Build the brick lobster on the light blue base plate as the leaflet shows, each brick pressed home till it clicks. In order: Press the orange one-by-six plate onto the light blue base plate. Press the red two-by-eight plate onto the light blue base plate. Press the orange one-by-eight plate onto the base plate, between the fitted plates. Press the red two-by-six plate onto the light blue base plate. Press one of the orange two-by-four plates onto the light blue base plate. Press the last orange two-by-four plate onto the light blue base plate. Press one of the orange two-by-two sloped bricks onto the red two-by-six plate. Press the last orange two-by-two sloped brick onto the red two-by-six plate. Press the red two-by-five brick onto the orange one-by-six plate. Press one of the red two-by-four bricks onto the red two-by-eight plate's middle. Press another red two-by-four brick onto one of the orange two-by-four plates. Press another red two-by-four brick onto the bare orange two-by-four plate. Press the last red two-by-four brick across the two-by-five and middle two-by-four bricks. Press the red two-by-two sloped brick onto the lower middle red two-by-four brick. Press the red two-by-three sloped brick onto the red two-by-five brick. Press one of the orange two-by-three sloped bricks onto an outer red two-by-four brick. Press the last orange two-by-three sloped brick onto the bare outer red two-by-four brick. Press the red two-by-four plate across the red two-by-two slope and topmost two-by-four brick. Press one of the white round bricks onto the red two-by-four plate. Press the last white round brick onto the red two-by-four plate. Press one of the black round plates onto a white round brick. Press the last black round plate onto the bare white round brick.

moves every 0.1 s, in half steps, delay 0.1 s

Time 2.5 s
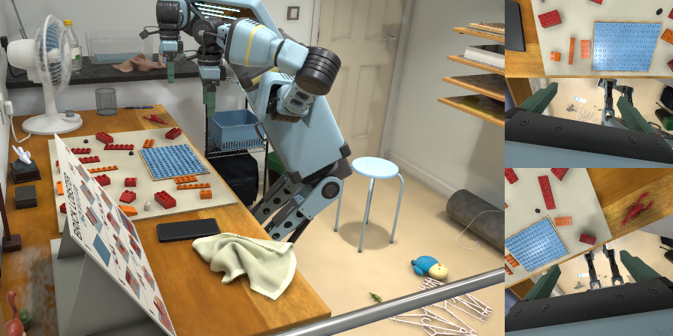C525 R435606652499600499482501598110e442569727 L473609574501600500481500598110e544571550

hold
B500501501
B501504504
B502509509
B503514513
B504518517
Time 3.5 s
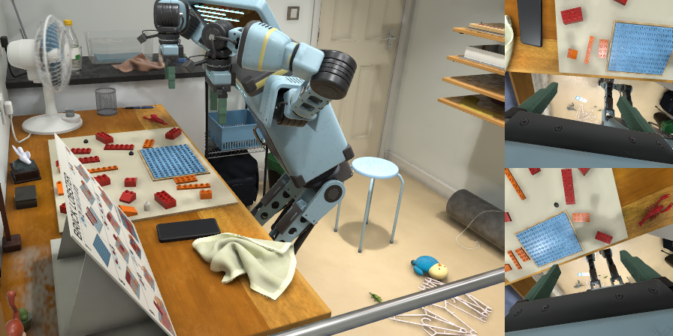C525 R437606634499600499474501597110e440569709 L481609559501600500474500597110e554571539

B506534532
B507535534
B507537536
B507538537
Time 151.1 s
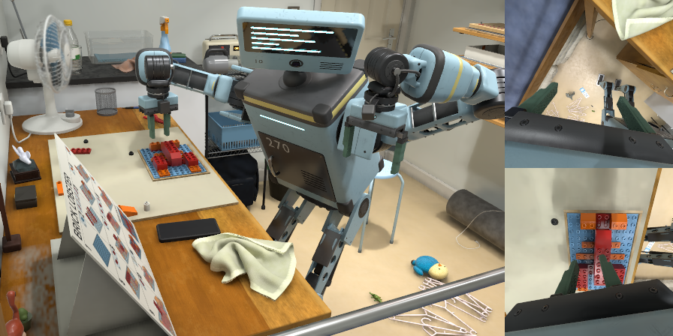C525 R433639598499600499579502561038e417605671 L572609494500600500425500566110e643572518

B485466560
B486469555
B488472549
B490477541
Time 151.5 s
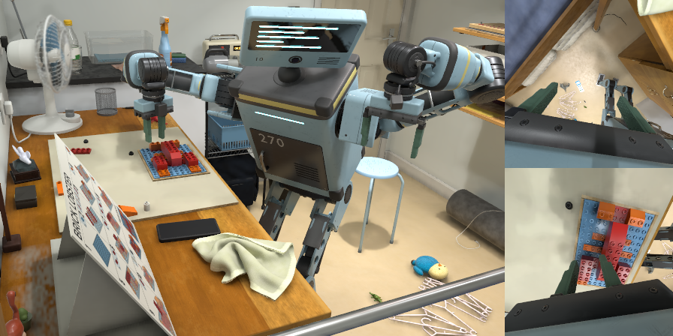C525 R431639591499600499567502575038e402605660 L587609514500600500414500551110e652572551

B492482532
B494488522
B497494511
hold
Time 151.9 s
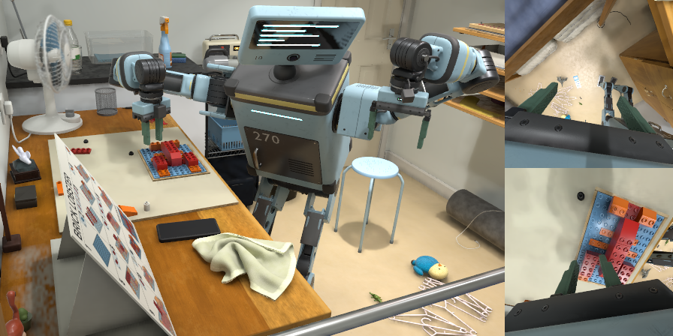C525 R430640587499600498559502581038e395605652 L593609526501600500409500542110e655572569

hold
hold
hold
hold
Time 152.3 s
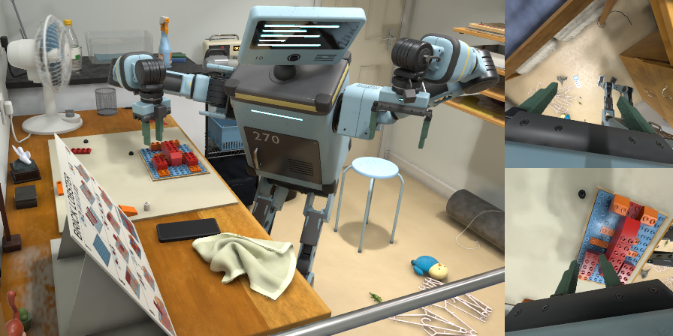C525 R431640586499600499558502581038e395605652 L594610526501600501409500542110e655572570

hold
hold
R483494485500504500504
R464486470500510500500
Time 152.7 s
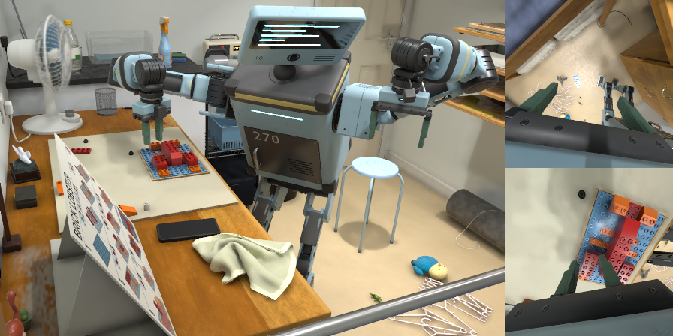C525 R431640587499600498558502581038e395605652 L594609526501600500409500542110e655572570

R445488456500516500500
R432494446500518500500
R426498438500520500500
R424500435500522500500
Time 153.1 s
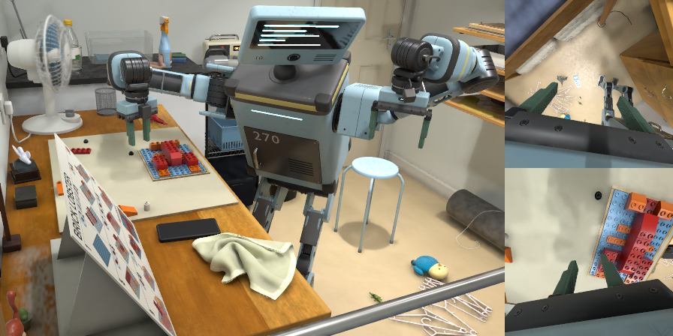C525 R420637578500600499567501575042e395605648 L594609526501600500409500542110e655572570

R422504437500522500500e506492459
R422506437498520501500e508492455
R422508437500520503500e510496449
R422514437501522502500e514498443
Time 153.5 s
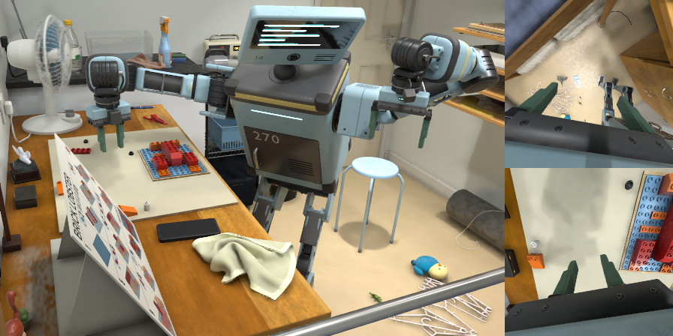C525 R403637564500600499577501563042e396604638 L594609526501600500409500542110e655572570

R424516435498522501500e517494438
R426520438498520501500
R430524443498518501500
R440530450498516501500
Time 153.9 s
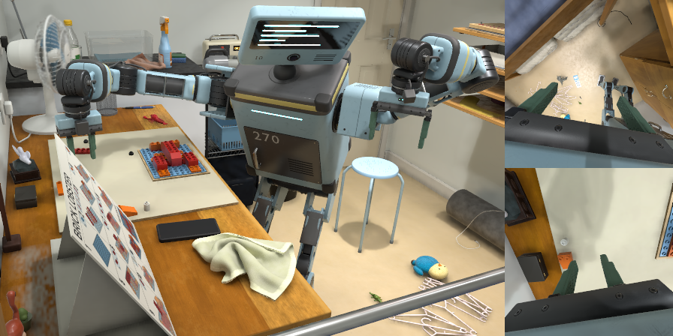C525 R386641551500600499587500550042e400603625 L594610526501600501409500542110e655572570

R456534463500512503500
R471534477500508503500
R487528487
R495520497
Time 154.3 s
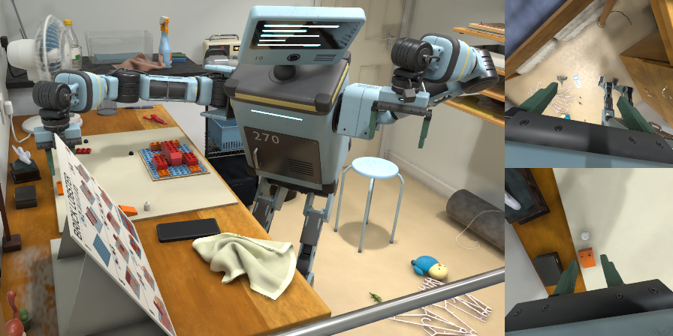C525 R376647542500600499591500542042e404605614 L594609526501600500409500542110e655572570

R499510498
R499504498
hold
hold
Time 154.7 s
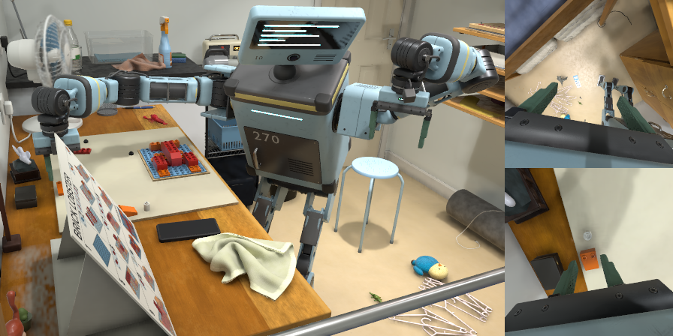C525 R375650542500600499591501541042e404607613 L594609526501600500409500542110e655572570

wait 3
R502508499
R503518495
R502530496
R502534499
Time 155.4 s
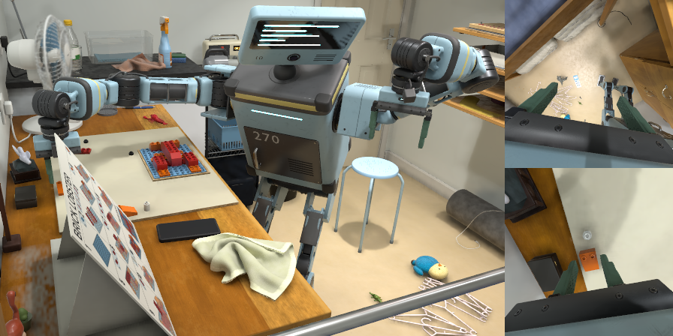C525 R376653541500600499591501542042e404607613 L594609526501600500409500542110e655572570

R500524500
R500510500
hold
R500500500500500500460
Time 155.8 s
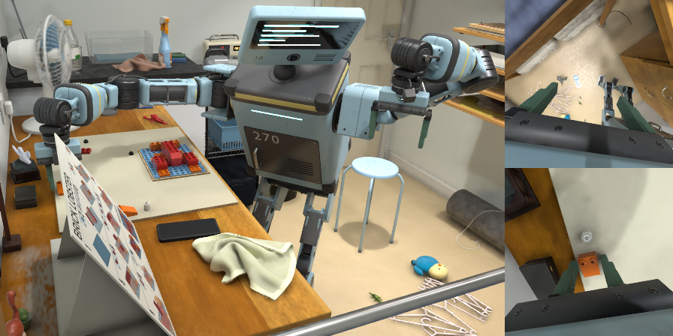C525 R376657541500600499591501542042e404610613 L594609526501600500409500542110e655572570

R500500500500500500460
R500500500500500500467
hold
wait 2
R500472500
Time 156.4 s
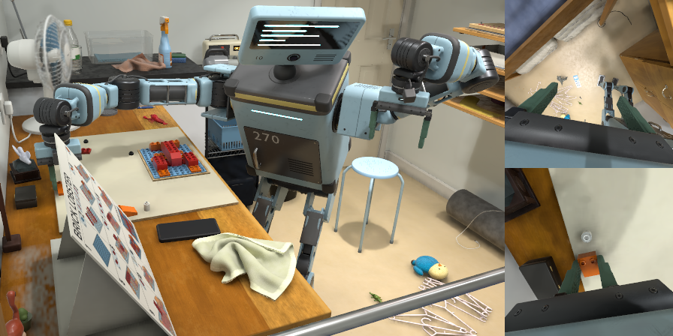C525 R376657541500600499591501542030e404610613 L594609526501600500409500542110e655572570

R505446503
R531434517
R557440534
R577454546
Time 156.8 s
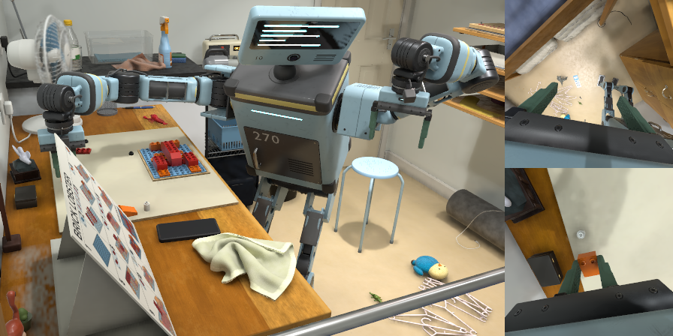C525 R380646543499600499591501542030e403606615 L594609526501600501409500542110e655572570

R589470552502502499500
R593480554
R596486554500502497500e485494552
R597490556500502497500e489492547
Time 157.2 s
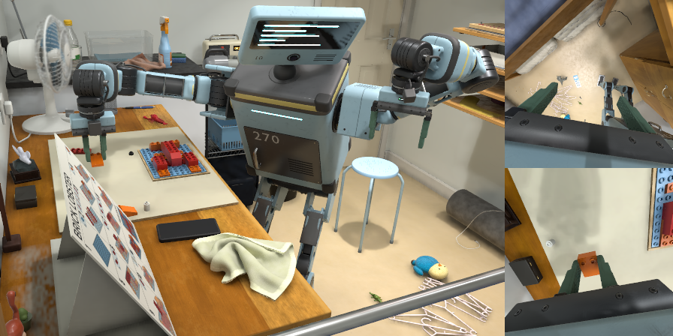C525 R399640554499600499591502541030e398604628 L594609526501600501409500542110e655572570

R597494556
R597498556502502499500
R597502556
R595504553
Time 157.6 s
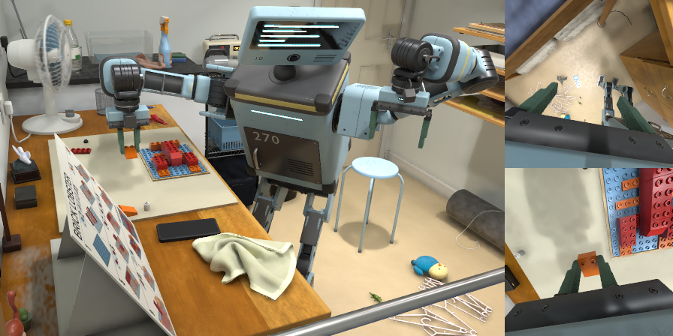C525 R420639566499600498592502539030e396603637 L594609526501600500409500542110e655572570

R588510550
R565518538500502497500
R540526522
R517528509e500502503
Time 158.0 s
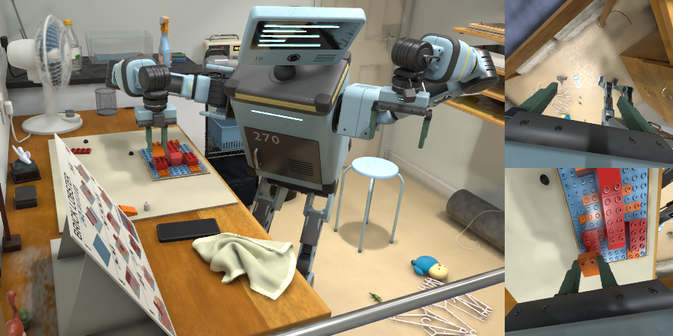C525 R436642576499600498592501539030e396603639 L594609526501600500409500542110e655572570

R505526503
R501514502500500500500
R500506500
hold
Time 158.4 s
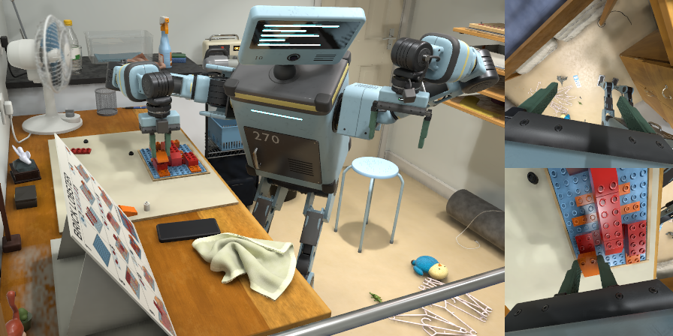C525 R438646576500600499592501538030e396604640 L594609526501600500409500542110e655572570

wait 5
R502506499
R502510499
R500510500
R500508500
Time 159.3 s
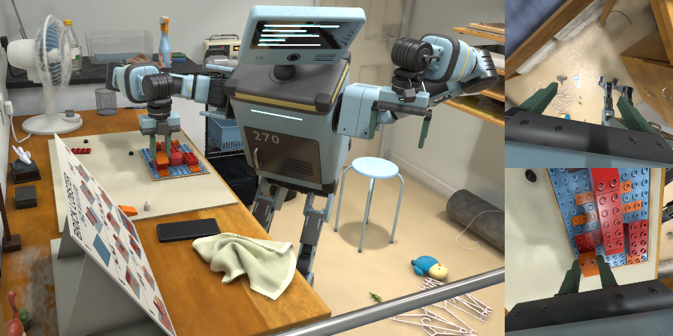C525 R438647576500600499592501539030e396605640 L594609526501600500409500542110e655572570

R500508500
R500508500
R500512500
R500518500
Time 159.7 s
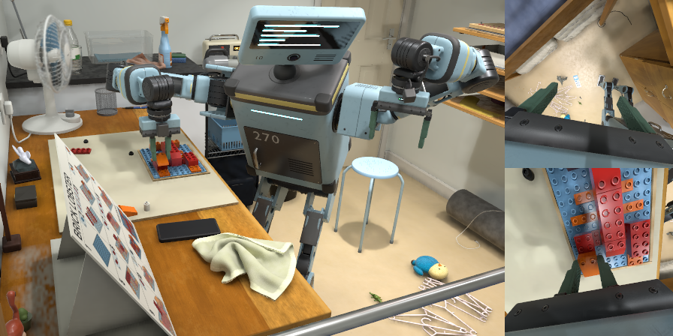C525 R438649576500600499592501539030e395605640 L594609526501600500409500542110e655572570

R500524500
R501526502
R501528502
R500526500
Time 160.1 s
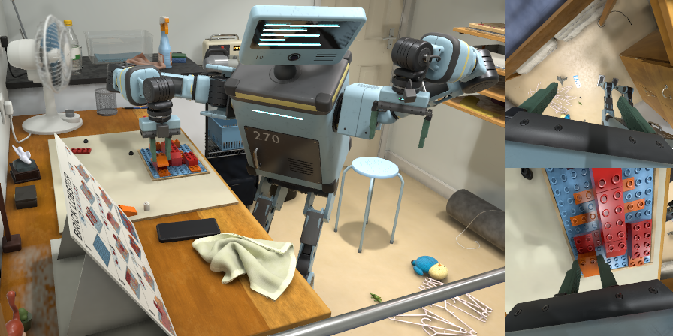C525 R438649576499600498592501538030e395606640 L594609526500600500409500542110e655572570

R500516500
R501506502
R501504502
hold
hold
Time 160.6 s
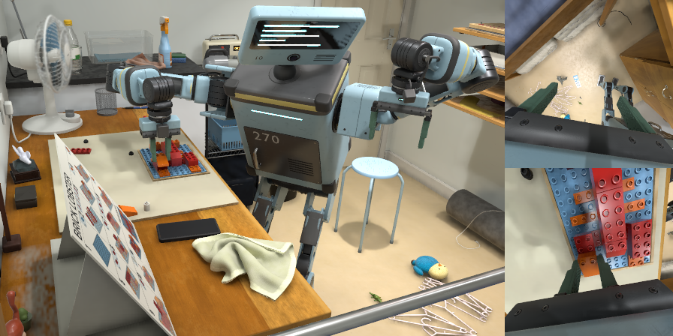C525 R438649576500600498592501538030e395606640 L594610526501600501409500542110e655572570

R501504502502498499510
R501504502502498499508
R500502500
hold
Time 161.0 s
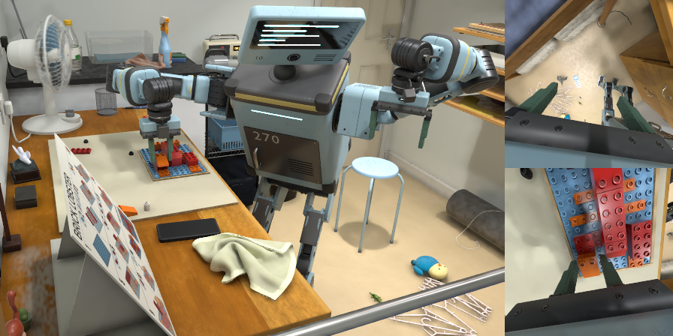C525 R438650576500600499592501539038e395606640 L594609526501600500409500542110e655572570

hold
hold
R500476500
R498452494500500500520
R494450467
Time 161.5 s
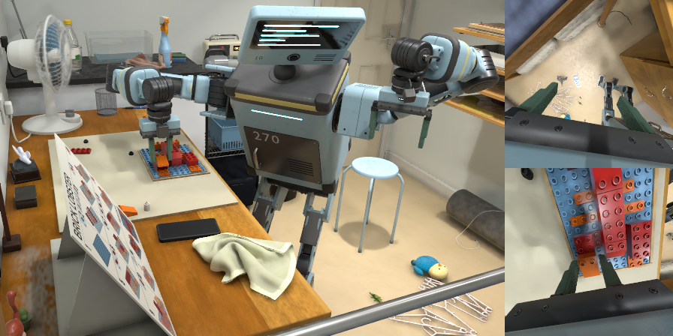C525 R438648576500600499592500539038e395606640 L594609526501600500409500542110e655572570

R489462435500498500500e514476450
R485476413500496500500e521478436
R483488404500496500500
R483498401500496500500
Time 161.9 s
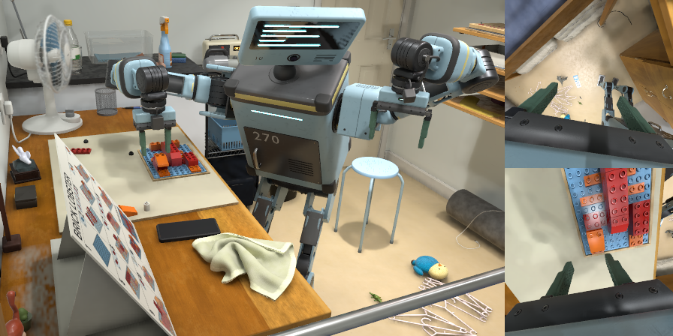C525 R436639564500600499591500540058e398601630 L594609526501600500409500542110e655572570

R482502400498496501500
R482506400498494501500
R482508400
R482514400498496501500
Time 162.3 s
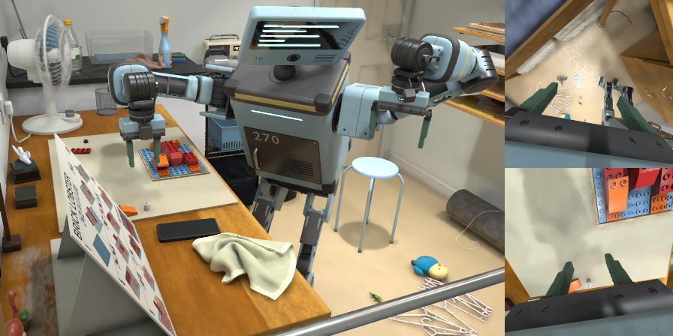C525 R432639543501600499590500544058e405600613 L594609526501600500409500542110e655572570

R482518402498496501500e555500424
R482522410498496501500e557504430
R484526418498496501500e559508436
R489532440
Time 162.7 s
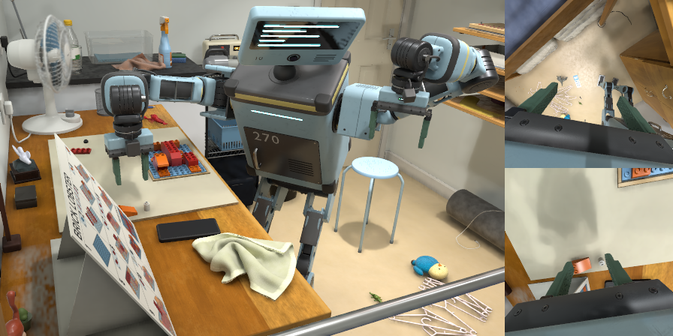C525 R428642522501600499589500546058e417601597 L594609526501600500409500542110e655572570

R493534462498498501500
R496530482
R498524494
hold
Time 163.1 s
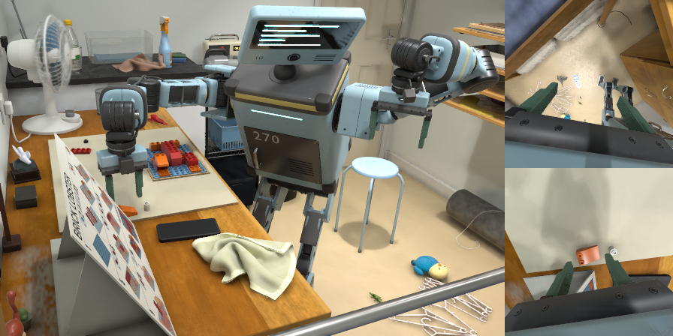C525 R426648513500600499588500548058e424604589 L594609526501600500409500542110e655572570

hold
R500502500
hold
hold
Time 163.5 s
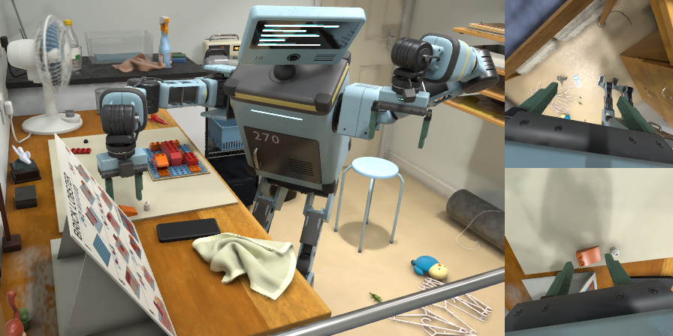C525 R426650512500600499588500548058e424605589 L594609526501600500409500542110e655572570

hold
hold
R502516499
R503530500
R501534502
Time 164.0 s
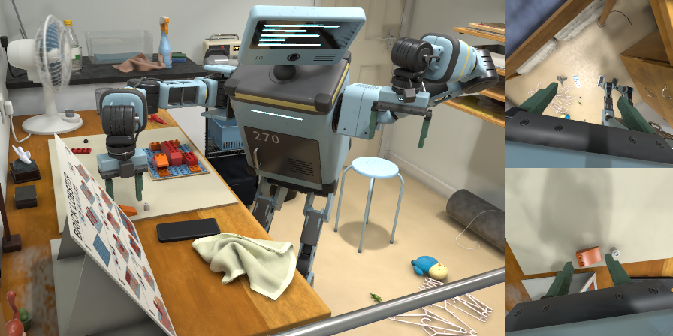C525 R426651512500600499588501548058e424605589 L594609526501600500409500542110e655572570

R500526500
R500520500
R500514500
hold
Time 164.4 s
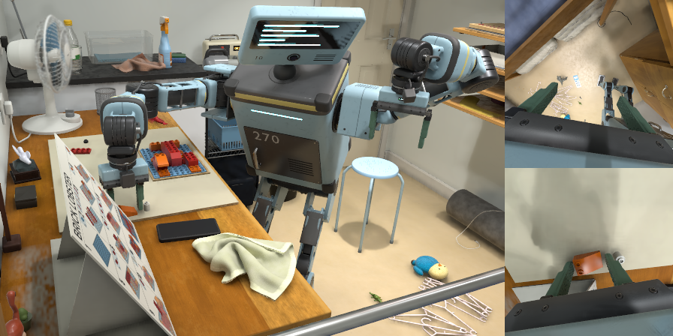C525 R426657512500600499588501548058e423608590 L594609526501600500409500542110e655572570

hold
R500500500500500500460
R500500500500500500460
R500500500500500500460
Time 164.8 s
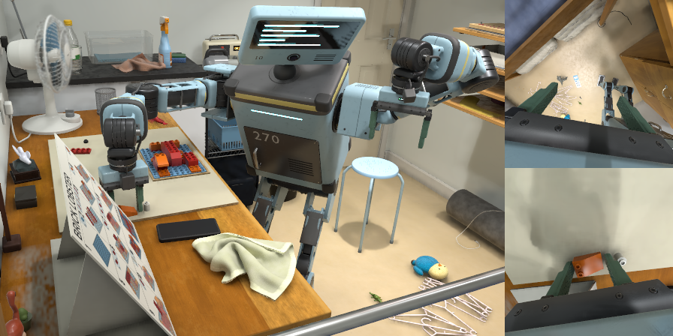C525 R426658512500600499588500548050e423609590 L594609526501600500409500542110e655572570

R500500500500500500490
R500500500500500500490
R500500500500500500490
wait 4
R502474499
R500450503
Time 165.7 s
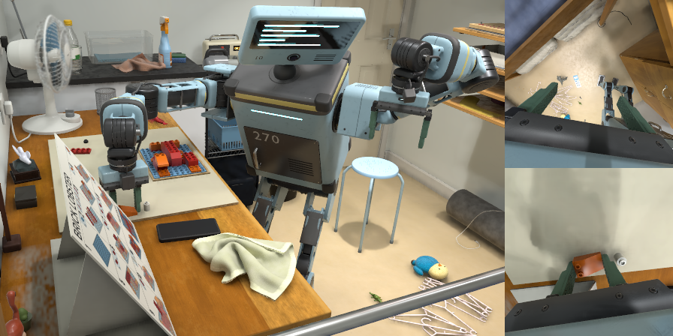C525 R426658513500600499588500548047e423609590 L594609526501600500409500542110e655572570

R495454527
R488482550
R491512540
R497536515
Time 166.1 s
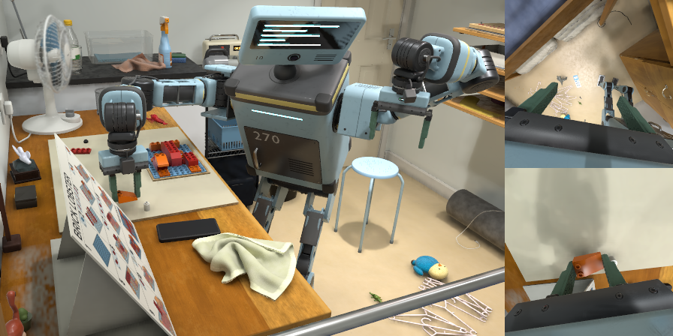C525 R425650519500600498588501548047e418605595 L594609526500600500409500542110e655572570

R501540502
R500528497
R500516500
R498508501
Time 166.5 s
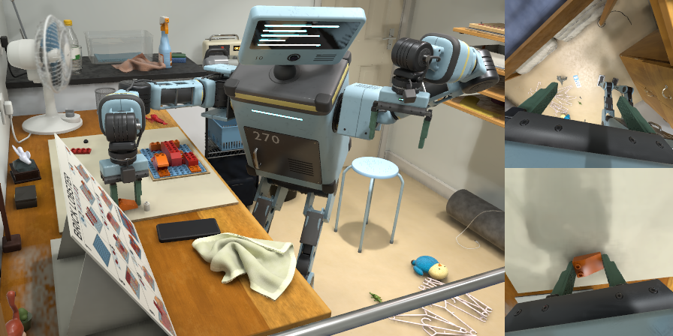C525 R425657519500600499588500548047e416608596 L594609526501600501409500542110e655572570

hold
R500502500
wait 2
R500502500500500500512
hold
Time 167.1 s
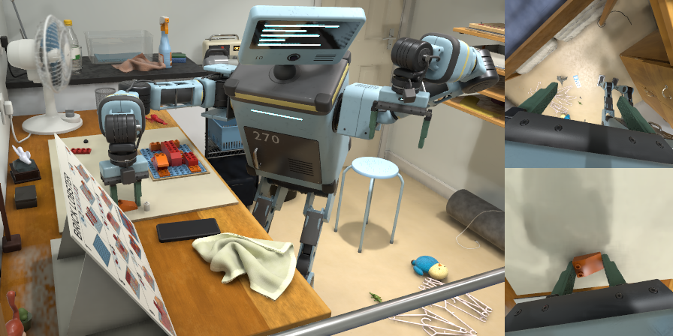C525 R425658520500600499588501548047e416609596 L594609526501600500409500542110e655572570

hold
hold
R500498500
hold
hold
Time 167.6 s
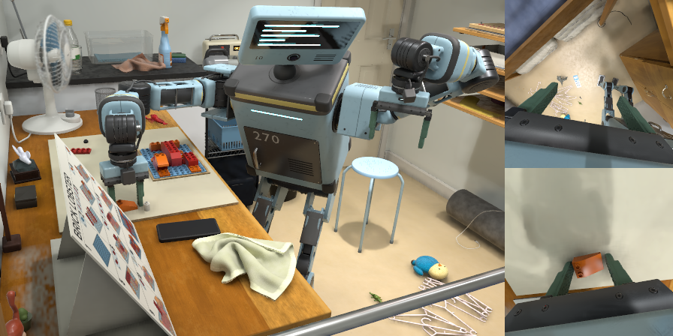C525 R425658520500600499588501548059e416609597 L594609526501600500409500542110e655572570

hold
R500474500
R500450500500496500484
R500450497500474500500
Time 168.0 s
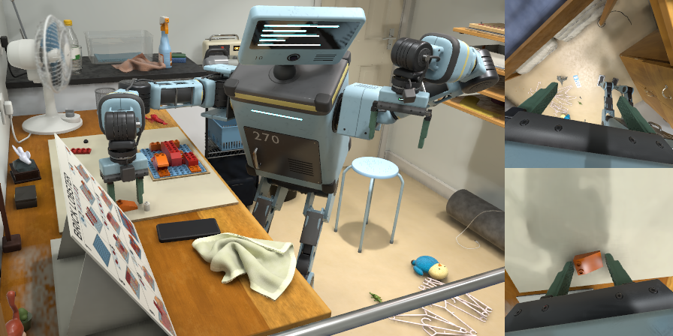C525 R425654520500600499588501548059e416608597 L594609526501600500409500542110e655572570

R499468498500450500500
R498482497500436500500
R496490498500432500500
R499494498500432500500
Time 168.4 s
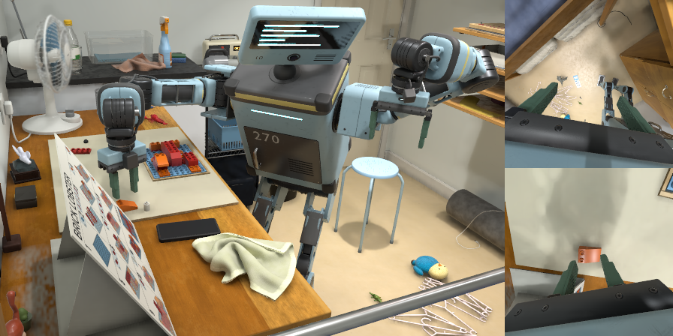C525 R424648519500600499564501577043e417605596 L594609526501600500409500542110e655572570

R499496498500432500500
R499498498500432500500
R497500500500432500500
R497500500500430500500
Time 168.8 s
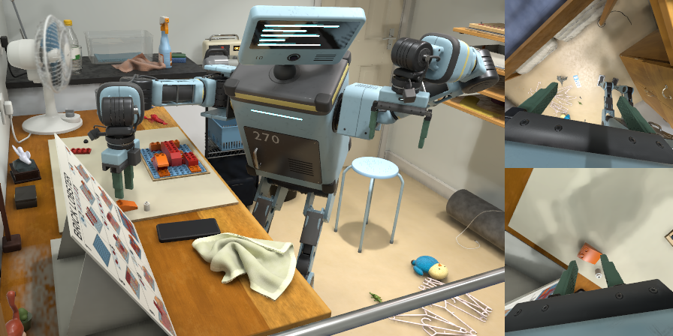C525 R424647519500600498518501598043e417605595 L594609526501600500409500542110e655572570

R496502498500430500500
R496504498500432500500
R497506500501436502500
R497512500500456500500
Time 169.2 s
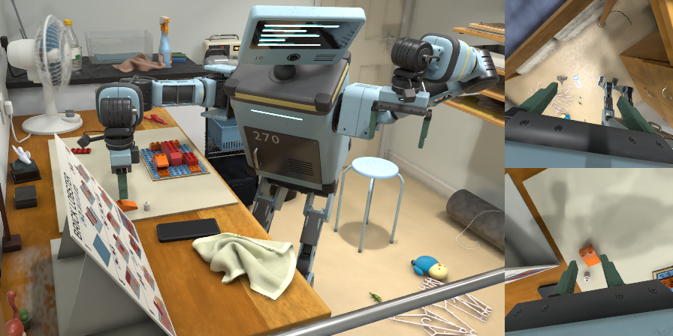C525 R423648519500600499467501594043e417606595 L594609526501600500409500542110e655572570

R500518500500478500500
R500512500500492500500
hold
R500500500500500500500
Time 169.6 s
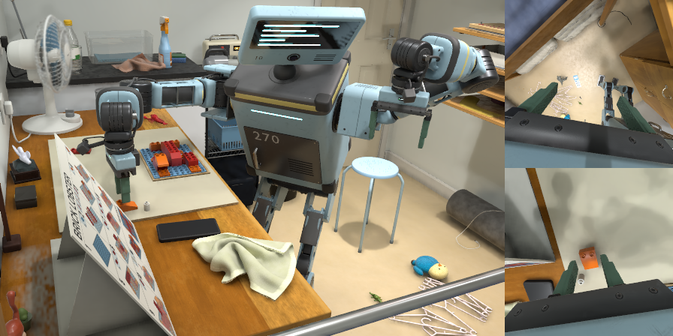C525 R423650519500600499452501588043e417607595 L594609526501600500409500542110e655572570

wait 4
R500508500
R500518500
R500528500
R500532500e497508500
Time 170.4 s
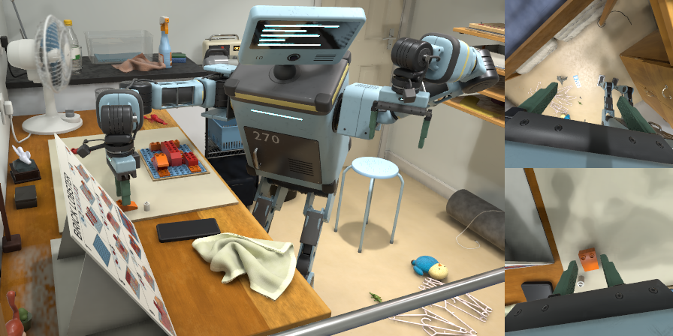C525 R423653519500600499452501588043e417608595 L594609526501600500409500542110e655572570

R500522500
R500508500
R500502500
R500502500500500500460
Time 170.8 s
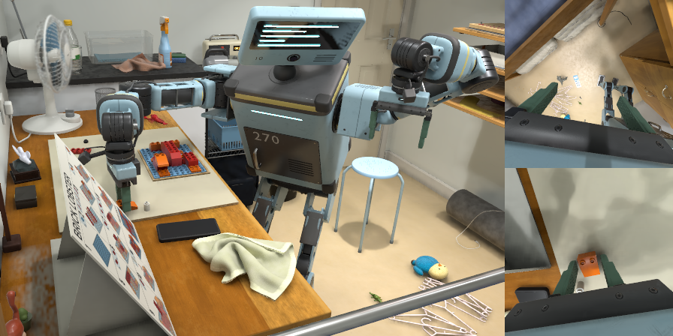C525 R423657519500600499452501588043e416609596 L594609526501600500409500542110e655572570

R499500498500500500460
R500500500500500500460
R500500500
hold
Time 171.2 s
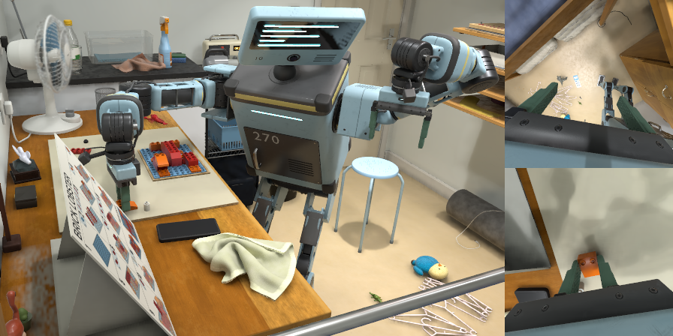C525 R423657519500600499452501588030e416609596 L594609526501600500409500542110e655572570

hold
hold
R505474506500506500500
R512448519500514500500
R523440545498532501500
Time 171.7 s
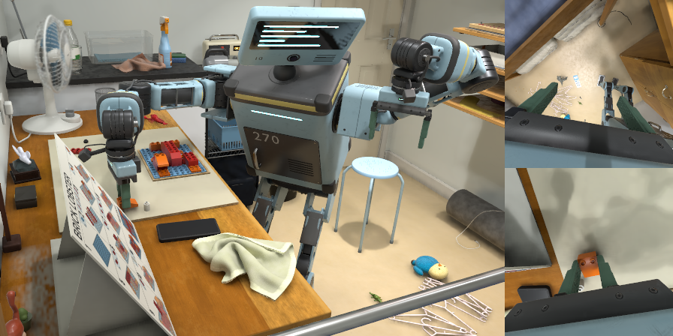C525 R424653520500600499455501589030e416609596 L594609526501600501409500542110e655572570

R537450573500552500500
R546460588500562500500
R551470594500568500500
R554478598502570499500e467484559
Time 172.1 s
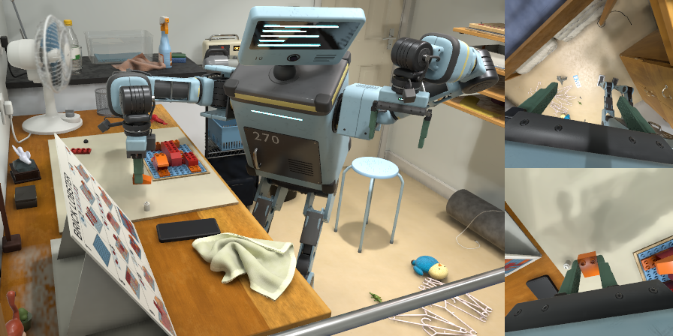C525 R432643535499600498492502600030e409603606 L594609526501600500409500542110e655572570

R554482598500570497500e472482558
R553488600500572497500e476484554
R553492600502572499500
R555494599502572499500
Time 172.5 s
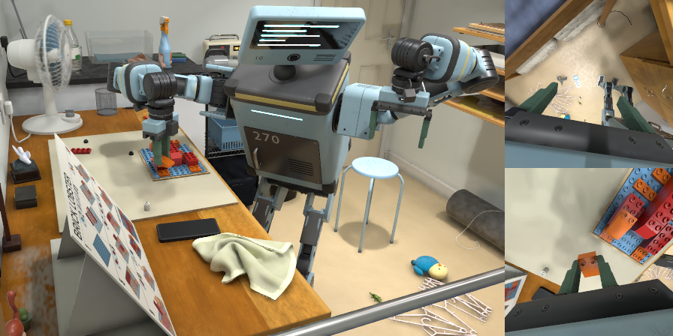C525 R444640557499600498544503590030e403600619 L594609526500600500409500542110e655572570

R555498599502572499500
R554502598500570497500e491486540
R549506591500564497500e493486536
R536516568502548499500e494492525
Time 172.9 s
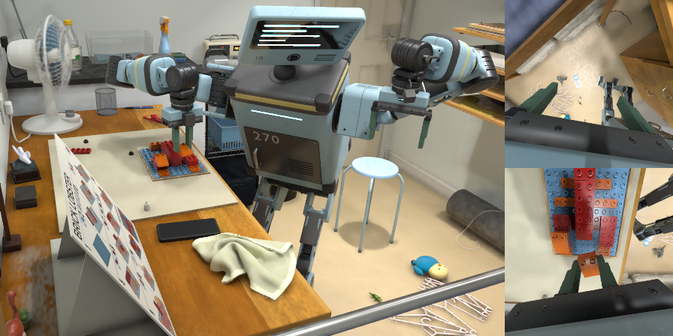C525 R456640578499600498583502556030e400597628 L594610526501600501409500542110e655572570

R523524543502530499500
R512528519502516499500
R504524505
R501514502
